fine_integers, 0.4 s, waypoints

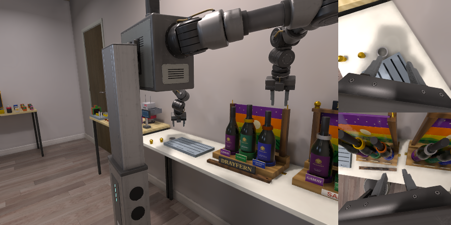R 513 -295 390, 30 17 -94, 49 -87 0, 41. L 451 458 142, 29 49 -82, 85 -52 -1, 66. Base. Camera -370 -844 542, 49 85 -19, 86 -50 -4
51328,-29535,38954,-29140,-7615,-5117,4095,45148,45754,14168,-23948,-13326,-7476,6596,0,0,0

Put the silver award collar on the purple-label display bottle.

51349,-29557,38965,-29138,-7617,-5121,4095,43449,53201,5861,-22314,-15346,-6996,6596,-5,0,4
